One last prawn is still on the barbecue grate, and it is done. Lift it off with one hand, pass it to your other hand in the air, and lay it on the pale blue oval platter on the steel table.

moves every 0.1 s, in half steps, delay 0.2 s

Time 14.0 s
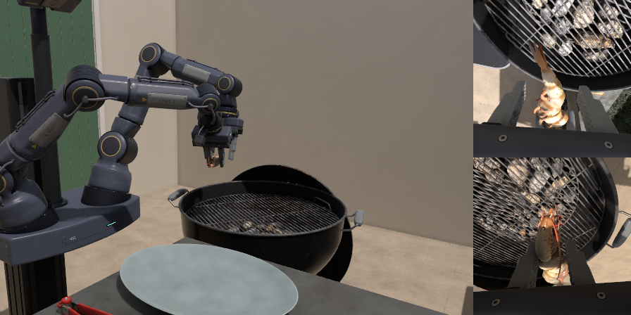C513 R487575560509590544402499521030e409515507 L491571573490597478592500460065e429495622

R497498422498536501500 L520422567
R498498408498538501500 L522442577
R497500400498538501500e464474474 L519466574
R496500396498538501500 L515482565
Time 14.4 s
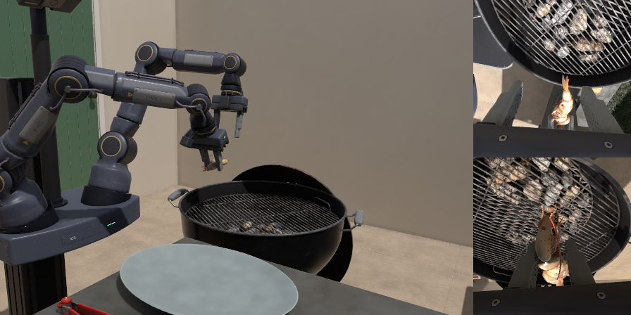C513 R487575547519590540410499544030e403509501 L495555585490597478592500460066e426494623

R496498398498538501500 L509494544
R498500397499538503500
R497500400499538503500 L499498503
R496500398498538501500
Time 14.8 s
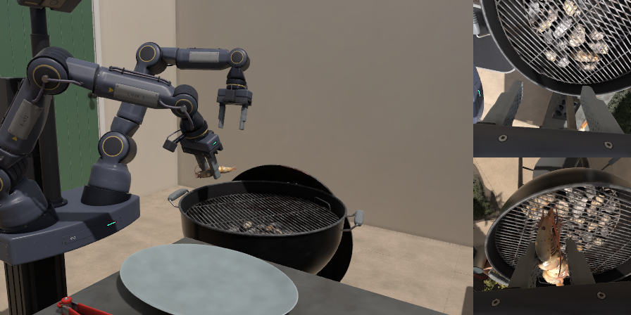C513 R487575525529590532426499568030e395504496 L498552597490597477592500460066e426494624

R496500398498538501500
R497500400498538501500
R495502401499536503500
R496502398499538503500
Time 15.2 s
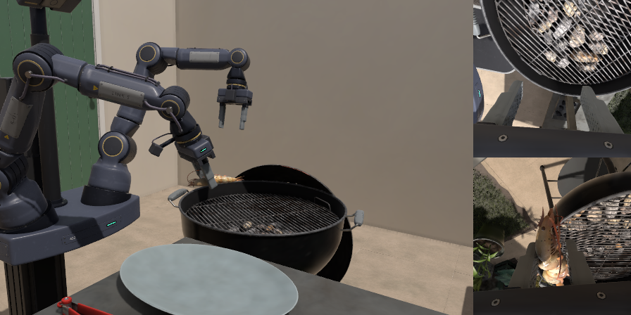C513 R487575504535591522448499585030e390502491 L498551597490597478592500460066e426494624

R496502396498538501500
R496502398498538501500
R496502396500538500500
R496504398501538502500
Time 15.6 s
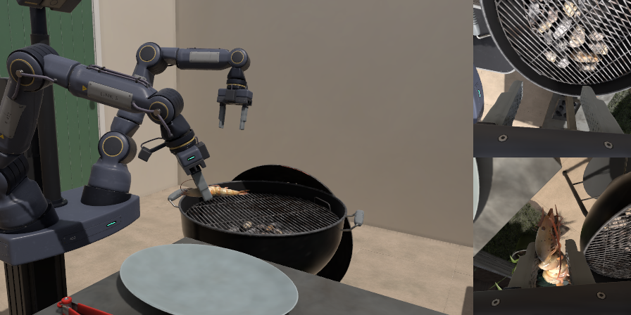C513 R486576482538592511473499596030e389503488 L498551597490597478592500460066e426494624

R495504401498538501500
R495504401498538501500
R495506401501536502500
R495508401501536502500
